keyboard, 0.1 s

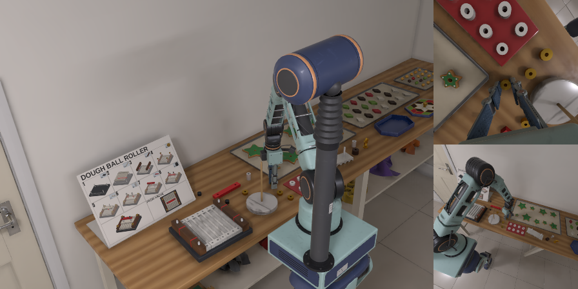R 171 1186 1604, 0 100 1, 18 1 -98, 25. Base. Camera 1210, -3 52 85, 100 6 0

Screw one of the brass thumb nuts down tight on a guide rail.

> a2 r18 x12
